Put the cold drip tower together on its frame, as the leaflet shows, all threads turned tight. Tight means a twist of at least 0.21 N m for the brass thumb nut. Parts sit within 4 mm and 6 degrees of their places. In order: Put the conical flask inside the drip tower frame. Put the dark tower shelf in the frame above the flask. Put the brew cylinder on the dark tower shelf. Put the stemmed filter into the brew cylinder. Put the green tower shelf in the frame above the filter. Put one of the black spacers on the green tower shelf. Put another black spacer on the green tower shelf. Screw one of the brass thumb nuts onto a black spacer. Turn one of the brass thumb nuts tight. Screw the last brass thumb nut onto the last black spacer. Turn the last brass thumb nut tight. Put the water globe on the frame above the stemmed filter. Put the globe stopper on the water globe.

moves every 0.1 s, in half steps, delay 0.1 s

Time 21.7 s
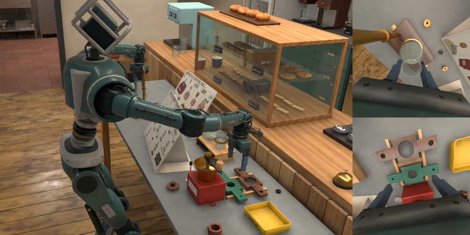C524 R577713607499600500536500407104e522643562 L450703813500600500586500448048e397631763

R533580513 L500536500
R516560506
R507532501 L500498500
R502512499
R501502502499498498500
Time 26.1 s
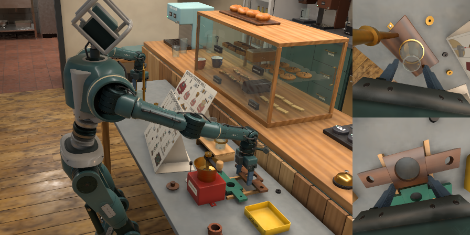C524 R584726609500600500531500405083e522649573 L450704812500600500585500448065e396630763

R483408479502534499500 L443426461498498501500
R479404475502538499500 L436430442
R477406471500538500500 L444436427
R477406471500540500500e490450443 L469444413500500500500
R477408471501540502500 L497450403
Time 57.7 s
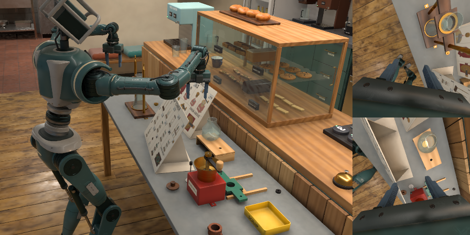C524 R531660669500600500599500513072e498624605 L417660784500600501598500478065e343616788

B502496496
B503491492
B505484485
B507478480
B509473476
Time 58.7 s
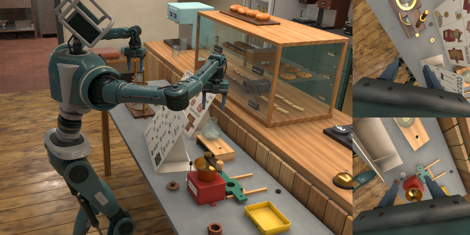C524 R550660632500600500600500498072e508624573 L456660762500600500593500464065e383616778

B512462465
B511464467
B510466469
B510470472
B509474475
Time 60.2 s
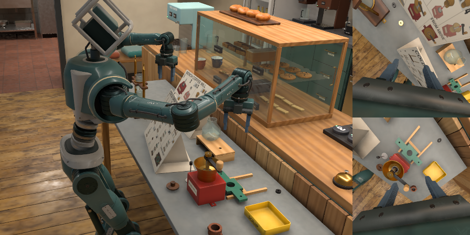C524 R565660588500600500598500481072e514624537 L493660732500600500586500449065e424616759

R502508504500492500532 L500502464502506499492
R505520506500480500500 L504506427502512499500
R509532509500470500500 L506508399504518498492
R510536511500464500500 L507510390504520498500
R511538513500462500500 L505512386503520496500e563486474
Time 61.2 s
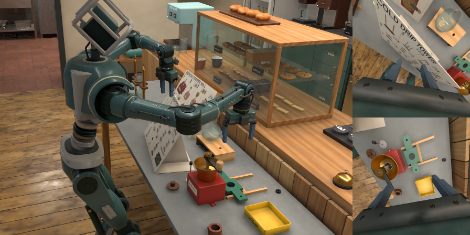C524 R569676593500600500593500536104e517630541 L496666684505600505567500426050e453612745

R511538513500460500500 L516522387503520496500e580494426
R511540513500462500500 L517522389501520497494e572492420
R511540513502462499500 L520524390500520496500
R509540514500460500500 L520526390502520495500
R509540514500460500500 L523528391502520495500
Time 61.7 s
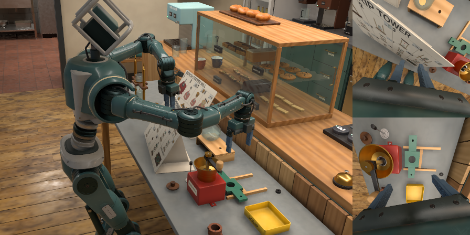C524 R572686597500600500575500566104e518634544 L500672655509599506553500415036e472611723

R509540514500460500500 L527528391503520496500
R508540512500462500500e504510513 L531532394501520497500
R509540514500462500500e505506515 L534534397500520496500
R507542514500460500500 L540540400499522494500
R507542514500460500500 L547546408502524495500
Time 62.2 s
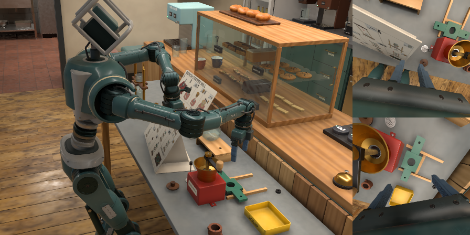C524 R574697600500600500547500588104e520637549 L508681627513599505537500407036e483617697

R506544513500460500500 L555554431502526495500
R505544511500462500500 L557560457501524493500
R504544513502462499500 L540542483499516494500
R503542514502460499500
R502542513500460500500
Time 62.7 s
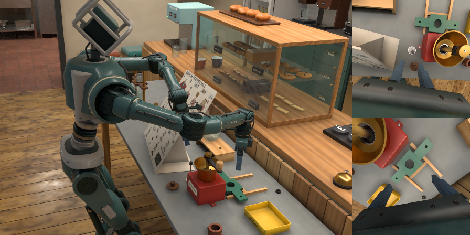C524 R576709604500600500513500599104e521642553 L518692616517598504522500402036e485624684

R503542512500460500500 L501500502500500500500
R505544511500462500500
R503544512500462500500
R503544510500460500500
R502542508500462500500
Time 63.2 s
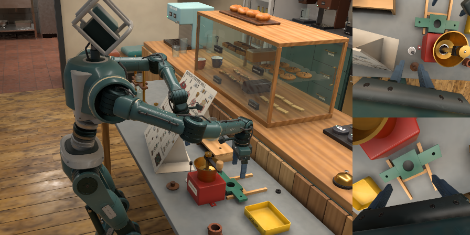C524 R577720607500600500477500597104e522648559 L518692616517598504521500402036e484624684

R500544504500472500500
R499542503500484500500
R500528500
hold
hold
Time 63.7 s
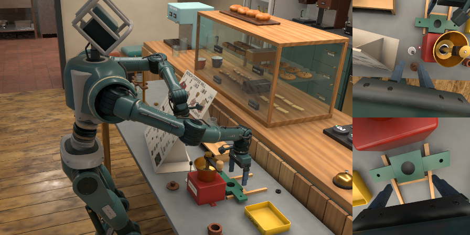C524 R577728607500600500464500593104e521651562 L518692616517598504522500402036e485624684

hold
L522538496501510497500
L542572491501518497500
L537582493501516497500
L520564499501508497500
L508538503
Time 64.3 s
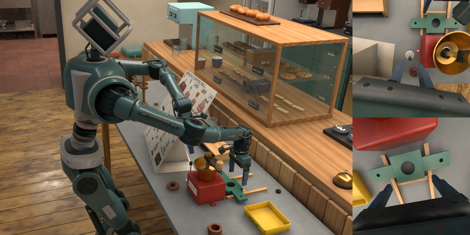C524 R577728607500600500464500593104e521651562 L524705615519598503512500401036e485633680

L503514501
hold
hold
L500506500
L498516501
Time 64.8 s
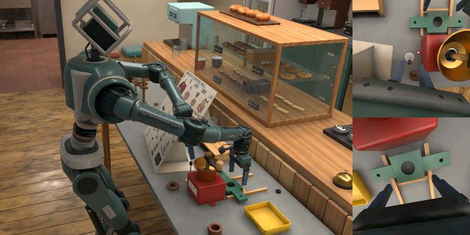C524 R577728607500600500464500593104e521651562 L525708615520598503512500401036e484634680

L496528502498502501500
L497534504
L499536503
L500532500
L499524498
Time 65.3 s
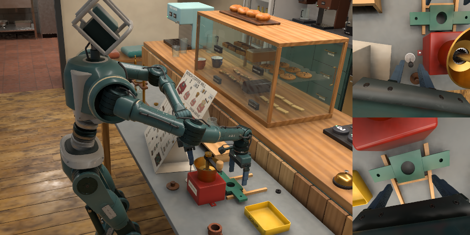C524 R577728607500600500464500593104e521651562 L524717616519598502511500401036e484638680

L500518500
hold
hold
hold
L498500501500500500492
hold
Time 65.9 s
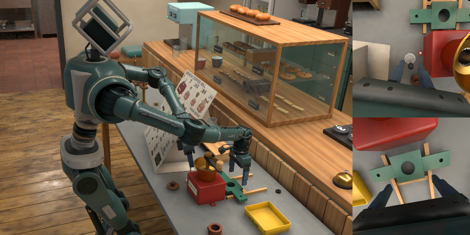C524 R577728607500600500464500593104e521651562 L524719616519598502511500401035e484640679

L500500500500500500492
L502500499500500500492
hold
L500500500500500500492
hold
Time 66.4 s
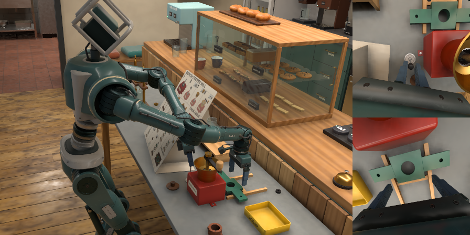C524 R577728607500600500464500593104e521651562 L524719616519598502511500401013e484640679

L500500500500500500494
hold
L500500500500500500494
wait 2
R500506500
R502514499500498500500
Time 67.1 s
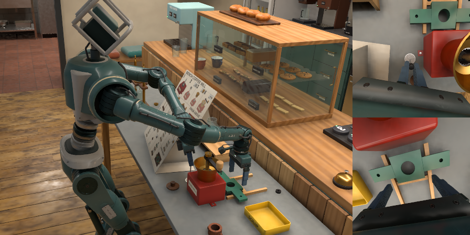C524 R577728607500600500464500593104e521652562 L524719616519598502511500401013e484640679

R502522499
R502528499501496502500
R503530496
R502528499e500506513
R500522500
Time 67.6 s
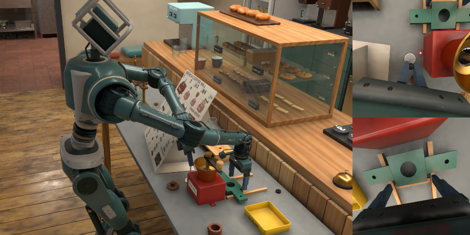C524 R577735607499600500462500593104e521655565 L524719616519598502511500401013e484640679

R500512500
R500506500
R500502500
hold
R500500500500500500468
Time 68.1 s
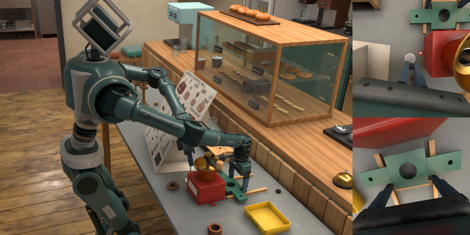C524 R577737607499600500462500593104e521655566 L524719616519598502511500401013e484640679

hold
R500500500
hold
hold
hold
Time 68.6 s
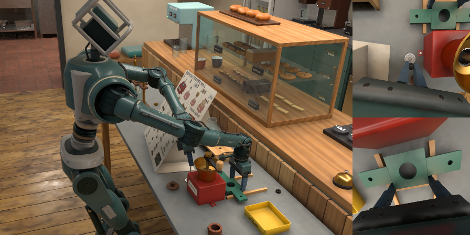C524 R577737607499600500462500593083e521655566 L524719616519598502511500401013e484640679

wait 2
R500486500 L497482499
R500470500 L493458499500498500500
R504442503 L478432495500492500500
R507420505 L460416491500486500500
R509400509 L445408496500484500500
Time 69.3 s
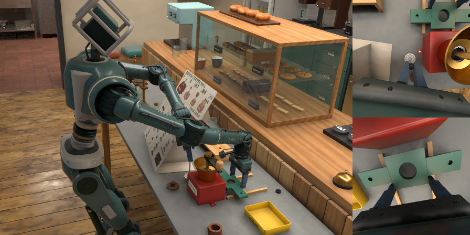C524 R578729607500600500462500593083e522650562 L521709615519598502515499401013e485632682

R508392512 L436410506500482500500
R502388513 L433412517500480500500
R493388508e506446484 L433414526500480500500
R481388502e500444473 L437418540500480500500
R469390500 L444424554501482502500
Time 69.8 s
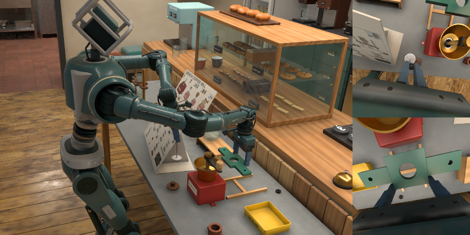C524 R578700609500600500462500592083e523637558 L505686619520598505531499405013e483617691

R458396496 L454436574499482503500
R453398494 L464448591499484503500
R447400492 L474456602501484502500
R446402493 L480460605501484502500
R447408492e487462473 L484462608501484502500
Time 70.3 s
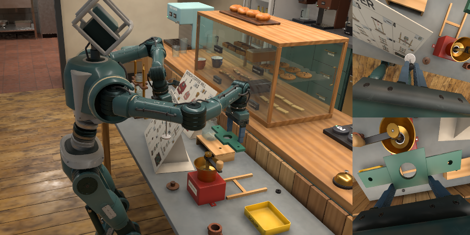C524 R566674608500600500462500592083e520628548 L495671641518598508544499410013e476609713

R454420493e487464477 L485464610500484500500
R471452496 L487466611500484500500
R488482499 L489466610501484502500
L492468611501484502500e426492581
L492470611501484502500
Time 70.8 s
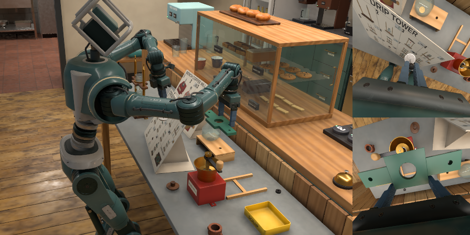C524 R558660607500600500462500592083e518622545 L492662669517598510556499417013e459607737

L490470612503484501500
L491472609500486500500
L487474611500486500500
R500500500 L481478612501484502500
L474482611503484501500
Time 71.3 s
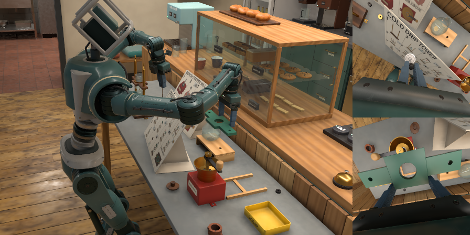C524 R558660607500600500462500592083e518622545 L489654697515598512567499426013e436610754

L468486609502484499500e404518536
L460488606502484499500e402518528
L455490604500484500500
L450494602501486502500
L447496601501486502500
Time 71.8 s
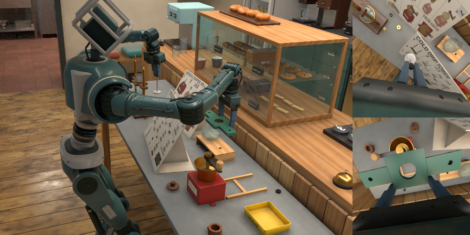C524 R558660607500600500462500592083e518622545 L479651725513598515577499436013e411616761

L446498600501484502500
L446498600500484500500
L444498600500484500500
L444496600502484499500
L443496599503484501500
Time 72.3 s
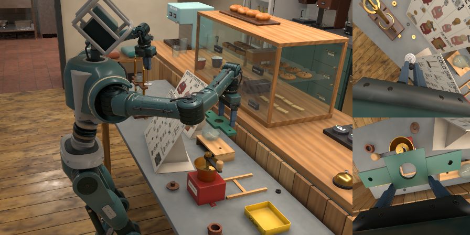C524 R558660607500600500462500592083e518622545 L465650751511598516585499447013e390625760

L443498599501486502500
L446498600501486502500
L450498602500484500500
L454498602502484499500
L460498606503484501500
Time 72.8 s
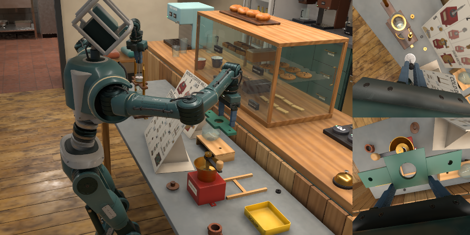C524 R558660607500600500462500592083e518622545 L452650778509598517591499459013e380629757

L477498609503486501500
L494500612501486502500
L513506609502484499500
L523514602502482499500
Re498500501 L522526574503488501500e543484510
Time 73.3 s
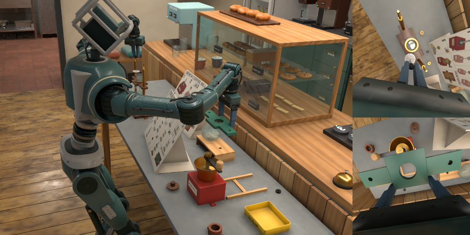C524 R558660607500600500462500592083e518622545 L449650806506598518596499472013e389626760

L516534541503492501500
L510522515
hold
L504500500
hold
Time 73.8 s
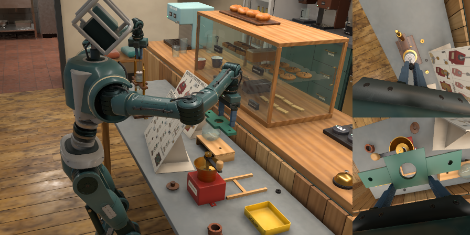C524 R558660607500600500462500592083e519622545 L451656814505598519597500477013e391625761

hold
L500504500
L500508500
L500512500
L500516500499500498500
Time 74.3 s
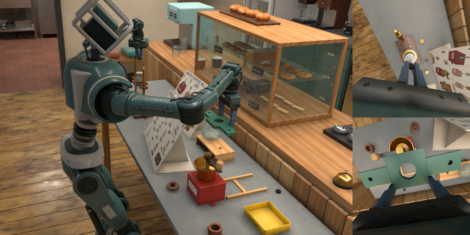C524 R558660607500600500462500592083e519622545 L452657814505598519597500477013e391626761

L500518500
L500518500
L500514500
L500508500
hold
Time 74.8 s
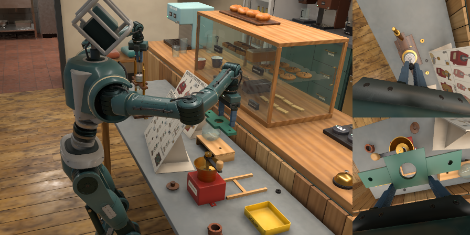C524 R558660607500600500462500592083e519622545 L452661814505598519597499477013e390626760

hold
L500500500
hold
L500502500
L500510500
L500520500
L500536500
L500548500
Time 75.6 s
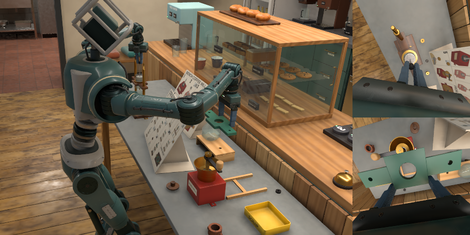C524 R558660607500600500462500592083e519622545 L452664814505598519597499477013e389627760

L500554500
L500552500
L499542498
L499530498
L500520500
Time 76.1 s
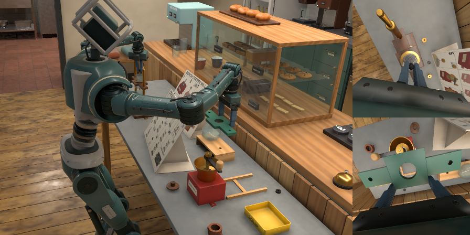C524 R558660607500600500462500592083e519622545 L452677814506598519597499477013e388629760

L500510500
L500504500
hold
hold
L500502500500500500519
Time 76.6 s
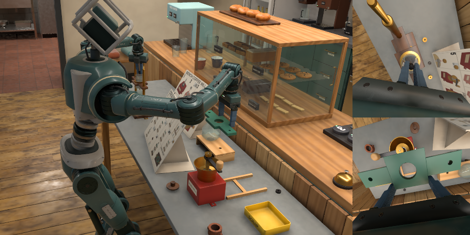C524 R558660607500600500462500592083e519622545 L452679814506598519597499477013e387629760

hold
hold
hold
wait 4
L500488500
L500474500
